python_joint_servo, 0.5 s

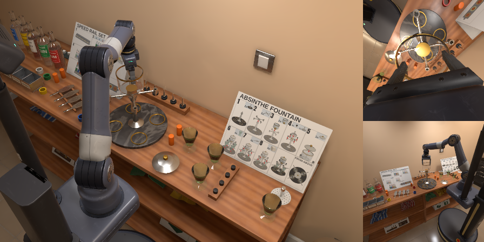R joints -27 37 61 0 82 64, 529 243 323, 0 0 -100, 59 81 0, 94. Torso joints 539. Base. Camera -369 -670 1290, 58 41 -71, 58 -82 0
arm.servo_j([-0.478, 0.647, 1.058, 0.002, 1.431, 1.110])
arm.gripper.move(0.094)
torso.move(0.539)
base.move(0.000, 0.000, 0.000)

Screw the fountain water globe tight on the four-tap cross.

arm.servo_j([-0.488, 0.639, 1.069, -0.010, 1.429, 1.722])
arm.gripper.move(0.110)
